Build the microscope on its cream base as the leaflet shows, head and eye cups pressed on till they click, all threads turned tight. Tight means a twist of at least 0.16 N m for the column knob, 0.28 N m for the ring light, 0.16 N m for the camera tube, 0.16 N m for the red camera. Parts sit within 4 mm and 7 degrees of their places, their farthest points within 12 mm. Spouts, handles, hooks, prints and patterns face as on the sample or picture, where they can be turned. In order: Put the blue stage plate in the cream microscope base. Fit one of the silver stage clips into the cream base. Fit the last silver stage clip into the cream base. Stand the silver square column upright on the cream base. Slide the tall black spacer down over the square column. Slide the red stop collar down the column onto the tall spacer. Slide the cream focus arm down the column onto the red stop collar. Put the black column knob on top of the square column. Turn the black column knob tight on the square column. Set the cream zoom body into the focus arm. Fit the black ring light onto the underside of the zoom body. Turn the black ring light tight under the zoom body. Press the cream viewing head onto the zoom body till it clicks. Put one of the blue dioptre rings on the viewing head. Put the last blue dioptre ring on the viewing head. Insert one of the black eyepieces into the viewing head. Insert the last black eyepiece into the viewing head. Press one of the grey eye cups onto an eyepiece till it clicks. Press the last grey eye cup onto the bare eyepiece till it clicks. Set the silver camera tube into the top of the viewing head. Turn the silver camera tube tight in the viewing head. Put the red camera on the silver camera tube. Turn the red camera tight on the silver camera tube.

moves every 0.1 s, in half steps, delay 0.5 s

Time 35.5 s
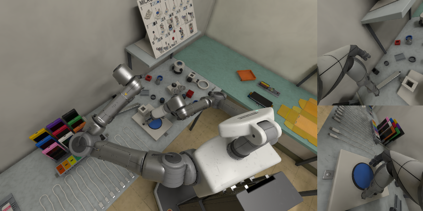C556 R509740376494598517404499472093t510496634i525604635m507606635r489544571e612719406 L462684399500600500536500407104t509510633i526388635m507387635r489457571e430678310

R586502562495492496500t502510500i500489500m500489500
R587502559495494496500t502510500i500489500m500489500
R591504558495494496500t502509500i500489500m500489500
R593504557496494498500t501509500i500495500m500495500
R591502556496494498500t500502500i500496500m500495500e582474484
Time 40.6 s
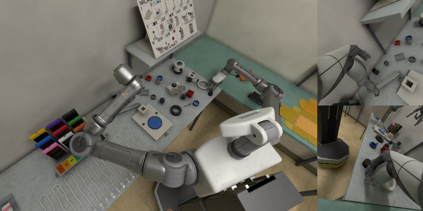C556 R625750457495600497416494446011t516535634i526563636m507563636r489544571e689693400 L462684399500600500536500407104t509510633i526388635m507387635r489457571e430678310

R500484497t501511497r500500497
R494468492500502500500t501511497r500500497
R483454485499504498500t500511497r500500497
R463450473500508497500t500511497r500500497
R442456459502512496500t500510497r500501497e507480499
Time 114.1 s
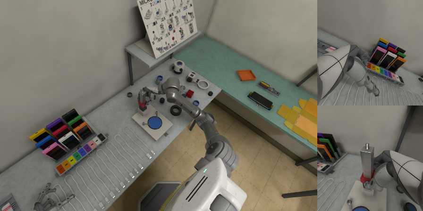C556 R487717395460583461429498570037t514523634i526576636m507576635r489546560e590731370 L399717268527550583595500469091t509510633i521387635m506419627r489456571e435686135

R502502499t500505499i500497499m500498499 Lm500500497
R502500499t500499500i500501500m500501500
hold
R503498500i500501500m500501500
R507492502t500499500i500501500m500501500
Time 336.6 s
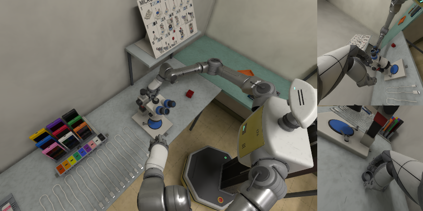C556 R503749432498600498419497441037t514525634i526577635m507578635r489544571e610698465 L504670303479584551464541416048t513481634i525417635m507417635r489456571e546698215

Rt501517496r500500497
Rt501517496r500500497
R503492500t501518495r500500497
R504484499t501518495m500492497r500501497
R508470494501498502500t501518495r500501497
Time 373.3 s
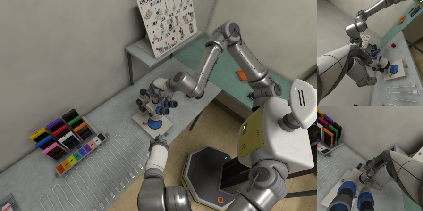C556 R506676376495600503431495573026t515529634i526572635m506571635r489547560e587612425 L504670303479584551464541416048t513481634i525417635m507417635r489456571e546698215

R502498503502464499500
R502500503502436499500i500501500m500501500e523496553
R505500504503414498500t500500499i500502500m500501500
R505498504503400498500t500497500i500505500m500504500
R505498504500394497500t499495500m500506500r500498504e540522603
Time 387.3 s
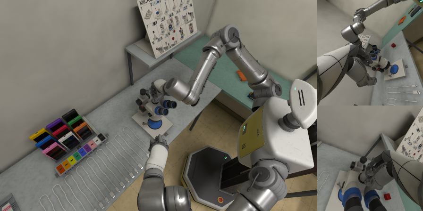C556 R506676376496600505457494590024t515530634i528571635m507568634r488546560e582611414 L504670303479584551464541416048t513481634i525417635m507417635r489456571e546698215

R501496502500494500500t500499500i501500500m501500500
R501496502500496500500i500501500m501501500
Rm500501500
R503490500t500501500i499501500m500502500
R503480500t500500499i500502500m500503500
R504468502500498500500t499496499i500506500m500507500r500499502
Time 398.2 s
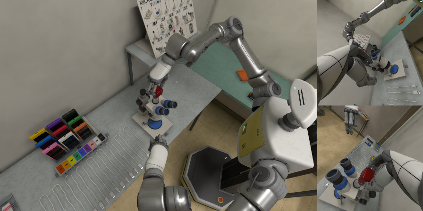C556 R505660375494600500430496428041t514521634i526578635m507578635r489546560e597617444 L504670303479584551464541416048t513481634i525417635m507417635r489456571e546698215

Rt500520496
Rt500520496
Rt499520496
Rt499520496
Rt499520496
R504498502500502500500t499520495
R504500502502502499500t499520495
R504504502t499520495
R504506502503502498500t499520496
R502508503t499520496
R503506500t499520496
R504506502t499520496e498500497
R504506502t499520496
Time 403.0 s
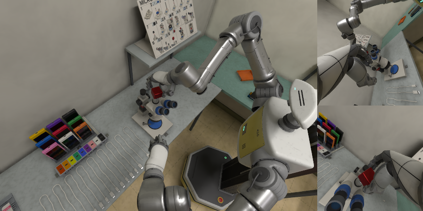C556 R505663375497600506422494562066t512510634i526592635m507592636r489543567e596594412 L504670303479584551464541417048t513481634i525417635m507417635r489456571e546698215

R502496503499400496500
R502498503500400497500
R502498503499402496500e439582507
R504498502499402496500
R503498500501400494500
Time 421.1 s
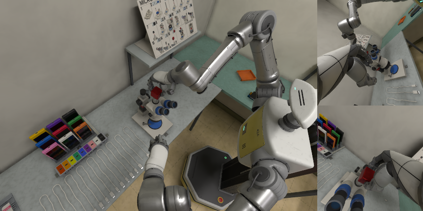C556 R505664376496600504428495569041t514521634i526578635m507579635r489547560e602587404 L504670303479584551464541416048t513481634i525417635m507417635r489456571e546698215

R504498499502476499500t500498500i500503500m500502500e505498514
R504500502502458499500t499495500i500507500m500506500r500499503
R504500502502442499500t499492500i499511500m500509500r500498506
R504498502500424497500t498490500i499512500m500511500r500497507e526492582
R505498504500408497500t499493500r500498507
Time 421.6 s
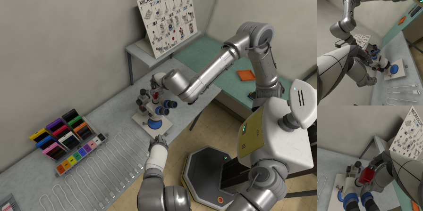C556 R505663375497600505465494593045t513519634i526579635m507581635r489547560e595589387 L504670303479584551464541416048t513481634i525417635m507417635r489456571e545698215

R505498504500400497500i500503500e526518614
R505500504500398497500r500500503
R504498502500400497500e511544605
R504498502500400497500
R504498502500400497500
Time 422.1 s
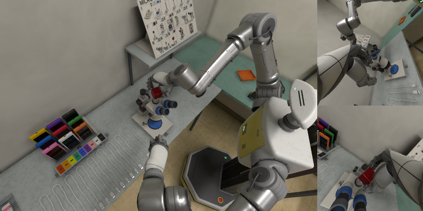C556 R505663375496600506423494563066t512510634i525593635m507592635r489544567e600587399 L504670303479584551464541417048t513481634i525417635m507417635r489456571e545698215

R502498503499404498500
R501498504499404496500
R501498504499400496500e437602536
R502498503499400496500
R504498499502398496500
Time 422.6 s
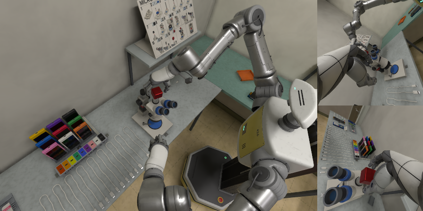C556 R506664375496600504401497484070t512508634i525594635m507594635r489544571e605595428 L504670303479584551464541416048t513481634i525417635m507417635r489456571e546698215

R504498499501398494500e414570448
R503498500501400494500t500501500i500499500m500499500
R503498500501410494500t501505500i500495500m500495500
R506502501501424494500t501508500i500492500m500492500
R506502501502454496500t502510500i500490500m500490500e463510433
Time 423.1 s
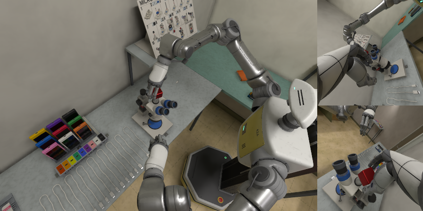C556 R506663376495600502461500408070t512508634i525594635m507594635r489544571e594619441 L504670303479584551464541416048t513481634i525417635m507417635r489456571e546698215

R507500502503482498500t502511500i500489500m500489500
R507498502502496499500t502510500i500489500m500489500
R507498502t501509500i500489500m500489500
Rt499500500i500499500m500499499
Rt500509498i499497499m499496498r500500498
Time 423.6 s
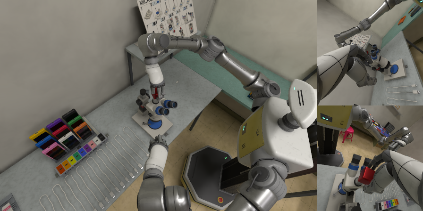C556 R505664375498600500539501408058t512513634i525588635m507588635r489544571e575632425 L504670303479584551464541416048t513481634i525417635m507417635r489456571e546698215

R504500502500502500500t501518496i499494498m499493497r500500497
R504498502498522501500t502521495i499491498m499490497r500500497
R503498500500550503500t502522496i499488498m500488497r500500497
R506498501498576504500t501521496r500500497e551480575
R506498501498594504500t501521496r500500497
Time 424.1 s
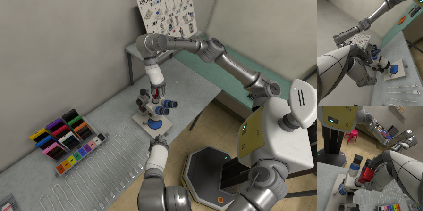C556 R506663375498600501542501409043t514520634i526578636m507579636r489544571e573631421 L504670303479584551464541416048t513481634i525417635m507417635r489456571e546698215

R504498502495602504500t501522495r500501497e576450565
R504498502495606504500t501522495r500501497
R506498501496604505500t501522495i499490498r500501497e575416512
R504498499498600507500t501522495r500501497
R504498499496598505500t501522495e555398450
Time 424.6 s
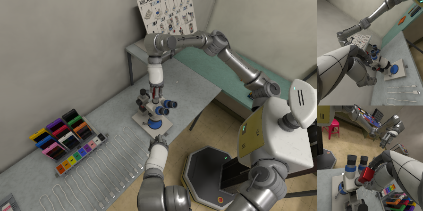C556 R506664375497600502501502400041t514522634i526578635m507579635r489544566e580629432 L504670303479584551464541417048t513481634i525417635m507417635r489456571e546698215

R504498499496598505500t501522495r500501499
R504498499499600506500t501522495r500501499
R503498498499602506500t501522495
R502498499499604506500t501522495e490450386
R503498500499604506500t501522495
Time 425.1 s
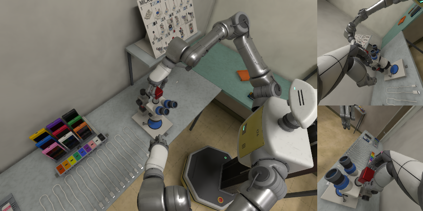C556 R506664375496600502419498442041t514522634i526578635m507579635r489545561e600609439 L504670303479584551464541416048t513481634i525417635m507417635r489456571e546698215

R502498499500606503500t501522495e468480371
R500498500500606503500t501521495
R503498500501596504500t500510498i499495499m500495498
R503498500501580502500t500501500i500501500m500501500e459524408
R503498500501554502500t500499500
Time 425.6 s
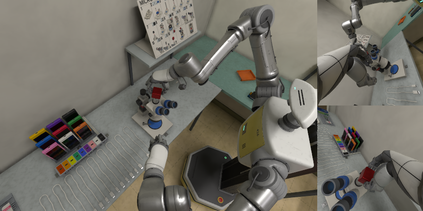C556 R506664375496600503405495531041t514522634i526578636m507579636r489547560e606588416 L504670303479584551464541416048t513481634i525417635m507417635r489456571e546698215

R504496499501524502500i500501500m500501500
R504496502502500499500t500499500i500501500
R506498501502482499500t500499500i500502500m500501500
R506500501502464499500t499495500i500505500m500504500r500499501
R504498502502450499500t499493500i500508500m500509500r500498505
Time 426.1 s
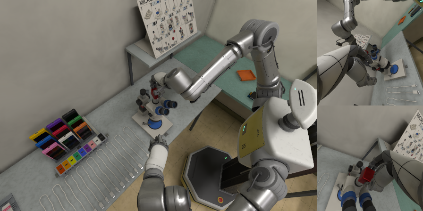C556 R505664376497600504456495590042t514521634i526579636m507579635r489547560e597587388 L504670303479584551464541416048t513481634i525417635m507417635r489456571e545698215

R504498502502432499500t499491500i500510500m500510500r500499506e524490567
R504500502500416497500t499492500i500509500m500509500r500499506
R504498502500408497500r500499506e526506604
R504498502500406497500r500499505
R504498502500404497500
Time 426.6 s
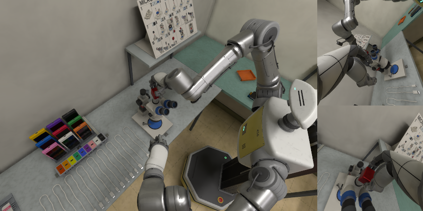C556 R505664375497600506453494588048t513518634i526582636m507583636r489546560e598587388 L504670303479584551464541416048t513481634i525417635m507417635r489456571e545698215

R504498502499404498500m499499500e506546605
R502498503499414498500t501504500i500497500m499496500
R502498503499426498500t501507500i500493500m500492500
R502498503499450498500t502510500i500490500m500490500
Rt502510500i500489500m500489500
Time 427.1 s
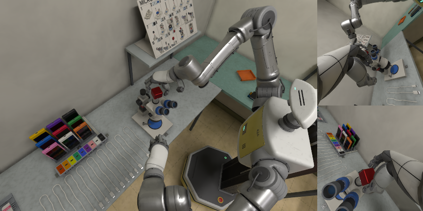C556 R506664375496600505403495522070t512508634i526594636m507594636r489544570e605587411 L504670303479584551464541417048t513481634i525417635m507417635r489456571e545698215

R503496500498496501500t502510500i500489500m500489500
R504496499t502510500i500489500m500489500
Rt500498500i500494500m500499499
Rt500504499i499497499m500496498
Rt501514497i499495498m500493497r500500497
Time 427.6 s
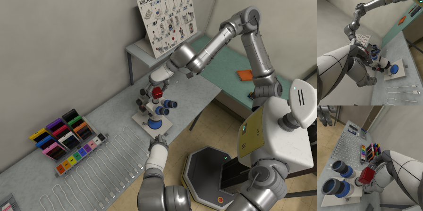C556 R506664375495600503408497461057t513514634i526587636m507587636r489544571e605599433 L504670303479584551464541416048t513481634i525417635m507417635r489456571e546698215

Rt502523495i499491498m500489497
R504498502500514500500t503531491i499485496m499485495r500500497
R503498500500536500500t503532490i498484496m499483494r500500497e505468461
R503498500498558501500t503534490i498482496m499481494r500500497
R504498499500572503500t503534490r500501497
R503498500500580503500t503534490r500501497e494458411
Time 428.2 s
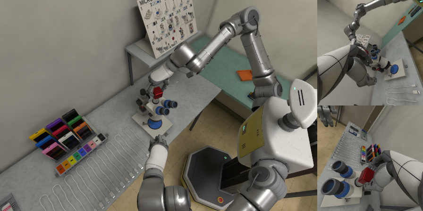C556 R506664375495600502409496459043t513519634i526578636m507579636r489544571e605599433 L504670303479584551464541416048t513481634i525417635m507417635r489456571e546698215

R503498500500582503500t503534489i498482495r500501497
R503498500500582503500t503534489r500501497e480476399
R503498500500584503500t503535489
R504498499500572503500t503535489r500501498
R504498499498552501500t503535489
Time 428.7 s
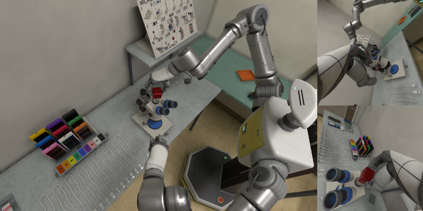C556 R506664375495600503400496497040t514522634i526577636m507578636r489544565e607591423 L504670303479584551464541416048t513481634i525417635m507417635r489456571e546698215

R504498502500540500500t503535489r500501499
R506498501500536500500t503535489e479510450
R504498499500526500500t503535489
R504498499500514500500t503535489
Rt504535489
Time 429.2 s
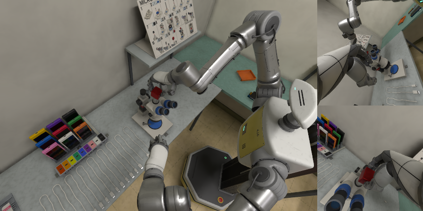C556 R505664375496600505424494565040t514521634i526577636m507578636r489546561e603585399 L504670303479584551464541416048t513481634i525417635m507417635r489456571e546698215

Rt504535489
Rt504535489
R504498499500510500500t504535489
R503498500500520500500t504535489
R503498500498520501500t504535490m498480493
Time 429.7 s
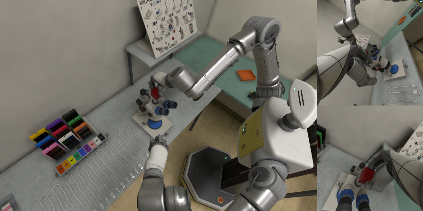C556 R505664375497600505442494581040t514521634i527576635m508579636r489547560e600586390 L504670303479584551464541416048t513481634i525417635m507417635r489456571e545698215

R506498501498514501500t504535490i496484496
Rt505535490
Rt505535489
Rt505534490i497485496m497480493
R506498501500502500500t502517497i499493499m498490498
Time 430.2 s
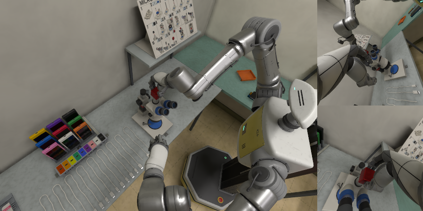C556 R505664375497600505446494584040t514521634i527576635m509579636r489547560e599586389 L504670303479584551464541416048t513481634i525417635m507417635r489456571e545698215

R504496499500498500500t500499500i501500500m500499500
R504496499500498500500i500501500m500501500
hold
R504492502t500499500i499500500m500500499
R504484502i500501500m500500499
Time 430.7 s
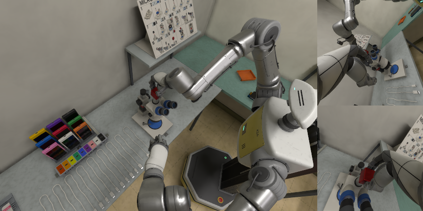C556 R505664375497600505449494586040t514521634i527576635m510579636r489547560e599587388 L504670303479584551464541416048t513481634i525417635m507417635r489456571e545698215

R502470503t499495499i500505499m499504499r500499501
R499458506497500500500t499495499i499510499m498507499r500498505
R486454521495498496500t499496500i499508500m498506500r500497507
R468460540489498493500t500499500i499504500m498502500r500497507e477518526
R457464559487498490500r500499506e467530533
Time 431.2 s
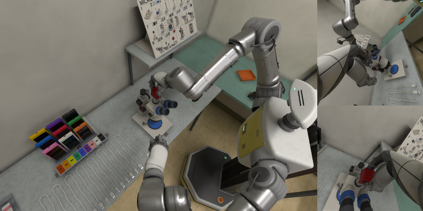C556 R505663375497600505447494585045t513519634i527578636m510582636r489547560e599586389 L504670303479584551464541416048t513481634i525417635m507417635r489456571e545698215

R452460568485496491500t500501500m499499500e461538535
R466446564489496493500r500501503e470530526
R491424547m500499500e486512508
R521412524504502502500r500500501e512488496
R548408503509504505500e534470489
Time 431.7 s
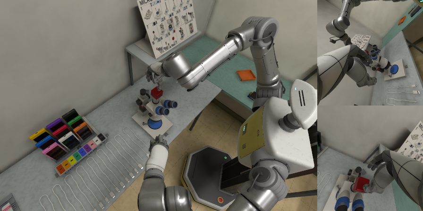C556 R501652381501600500446500584058t513514634i526587635m507588636r489543568e598587393 L504669303479584551464541416048t513481634i525417635m507417635r489456571e545698215

R561414490512504509500e549460487
R565424485513502510500e556460487
R556442487512502509500
R543462490508502507500
R523480494
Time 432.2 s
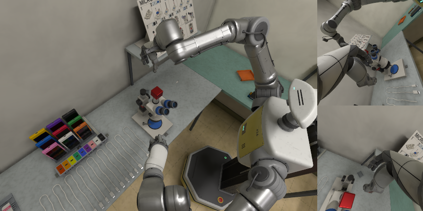C556 R497635393504600495446506584056t513515634i526587635m507587636r489544571e596590398 L504670303479584551464541416048t513481634i525417635m507417635r489456571e546698215

R512492499503500500500
hold
hold
hold
hold
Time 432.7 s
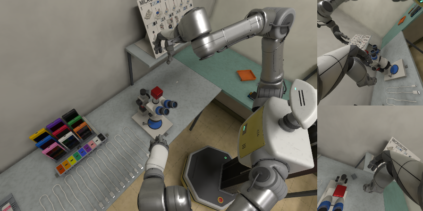C556 R510619389496600505447494585056t513515634i526587635m507587636r489544572e610580396 L504670303479584551464541417048t513481634i525417635m507417635r489456571e545698215

hold
hold
hold
hold
hold
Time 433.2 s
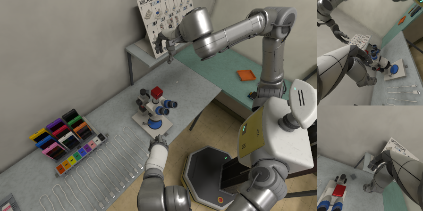C556 R511618389497600506447493585056t513515634i526587635m507587636r489544572e611579396 L504670303479584551464541416048t513481634i525417635m507417635r489456571e545698215

hold
hold
hold
hold
hold
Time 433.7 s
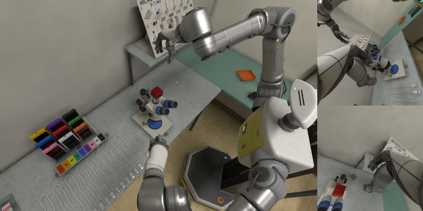C556 R511618389497600506447493585056t513515634i526587635m507587636r489544572e611579396 L504670303479584551464541416048t513481634i525417635m507417635r489456571e545698215

done
